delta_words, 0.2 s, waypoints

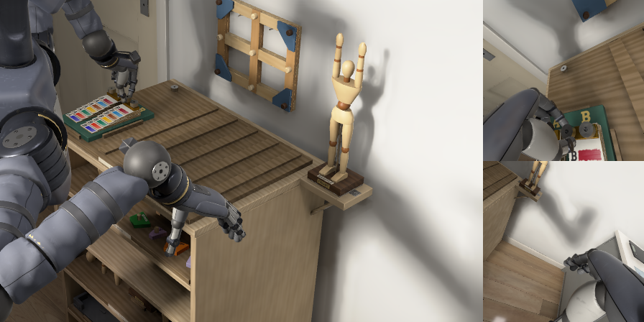R -40 852 1113, 0 100 0, 84 0 55, 96, tips 15 -12 123, 21 106 124, 4 106 125, -13 107 122, -28 104 102. L -279 1030 1987, 0 100 0, -43 0 -90, 7, tips 15 -30 124, 15 -61 125, 6 -43 69, -10 -40 61, -21 -40 55. Base. Camera 1109, 2 53 85, 100 -4 0

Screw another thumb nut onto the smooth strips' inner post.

R right 0 tipaway 0 L right 1 down 1 cw 50 close 7t501480493i503515494m500500497r500499497l500500497 B501500500
